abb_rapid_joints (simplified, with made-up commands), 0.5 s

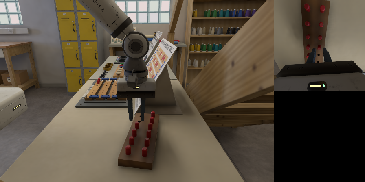R joints -1 40 98 0 42 91, 624 14 66, 0 1 -100, -100 0 0, 25. Torso joints 536. Camera 636 -512 348, -2 94 -35, 100 2 -1
MoveAbsJ [-1.3,40.1,97.6,0.4,42.0,91.1], v10, fine, tool0;
g_MoveTo 24.5;
Set_torso [536.0];

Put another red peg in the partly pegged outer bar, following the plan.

MoveAbsJ [-1.2,41.8,97.7,0.4,40.2,91.1], v20, fine, tool0;
